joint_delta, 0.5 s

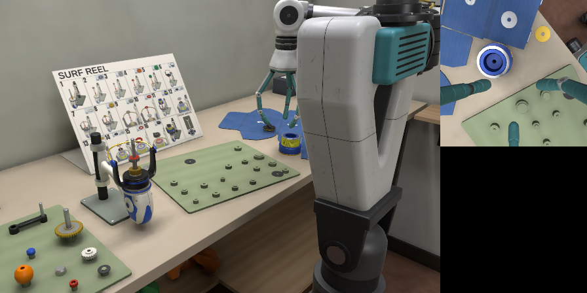R joints 88 82 -80 118 -89 94 108, 397 -347 115, 0 1 -100, -31 95 1, 69, tips 0 -41 200, 36 21 199, -35 20 199. Torso joints 300. Camera -204 550 486, 63 -67 -39, -73 -69 1

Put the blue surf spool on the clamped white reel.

R466556492461480463439501t500500500i500500500m499500500
